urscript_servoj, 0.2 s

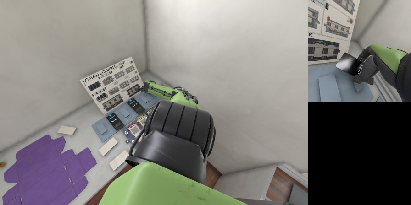R joints -3 50 59 -44 80, 372 -697 73, 6 -23 -97, 31 -92 24, 59, tips 15 9 125, 24 82 126, 7 83 125, -10 43 55. Torso joints 834. Base. Head -68 53. Camera 78 -70 781, 23 -56 -79, -93 -37 0
servoj([-0.0451, 0.8734, 1.0333, -0.7635, 1.3885])
rq_move(100)
set_thumb([0.015, 0.009, 0.125])
set_index([0.024, 0.082, 0.126])
set_middle([0.007, 0.083, 0.125])
set_ring([-0.010, 0.043, 0.055])
set_torso([0.834])
set_base([0.000, 0.000, 0.0000])
set_head([-1.1908, 0.9181])

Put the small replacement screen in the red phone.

servoj([-0.1521, 0.8992, 1.1367, -0.6808, 1.3586])
rq_move(140)
set_thumb([0.016, 0.021, 0.124])
set_index([0.023, 0.074, 0.126])
set_middle([0.006, 0.078, 0.124])
set_base([0.000, 0.000, 0.0003])
set_head([-1.1882, 0.9181])
